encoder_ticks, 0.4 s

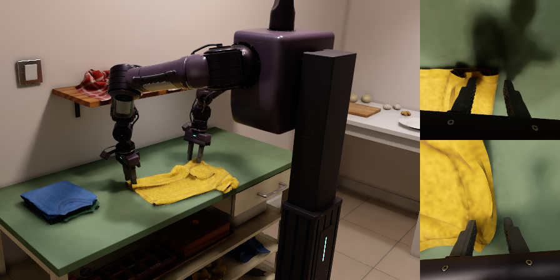R joints 80 25 -121 64 -47 13 36, 556 -172 806, 0 17 -99, 99 14 3, 39. L joints 77 24 -116 61 -49 10 32, 569 156 804, 4 -17 -98, 98 -16 7, 39. Torso joints 808. Base. Camera -639 1050 1492, 63 -70 -33, -73 -68 4
2964,2338,667,2780,1515,2201,2463,39,2930,2319,729,2743,1493,2160,2416,39,808,0,0,2048

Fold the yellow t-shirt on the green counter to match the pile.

2949,2327,665,2758,1524,2204,2458,34,2917,2308,726,2721,1500,2165,2409,34,807,0,0,2048
